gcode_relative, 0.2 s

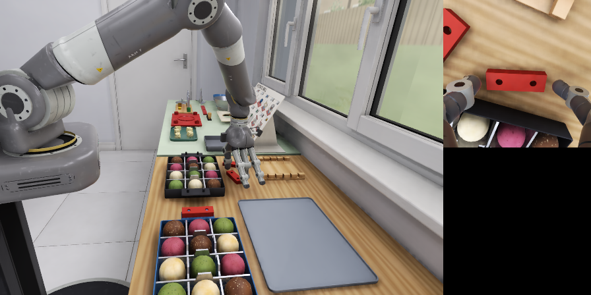R 606 89 33, 0 -2 -100, 3 -100 2, 96, tips 0 -61 176, 30 125 157, 0 58 178, -30 125 157. Base. Camera 182 -659 462, 40 84 -37, 91 -42 5

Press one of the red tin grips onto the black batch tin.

G91 G1 X0.0 Y0.0 Z-6.2 A0.0 B0.0 C0.0 S96.4
